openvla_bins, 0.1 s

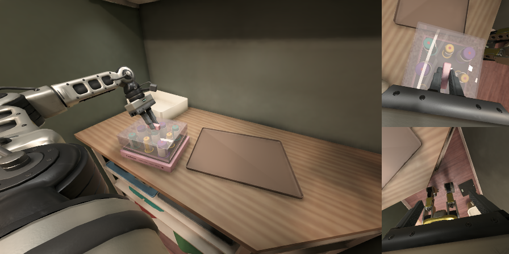R 283 125 111, 0 83 56, 72 39 -58, 110. L -157 -9 542, 41 83 38, -34 52 -78, 17. Base. Head 44 34. Camera 435, 0 -83 -56

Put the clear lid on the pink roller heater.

128 128 128 128 128 128 255 128 127 127 128 128 128 23 128 128 128 128 128
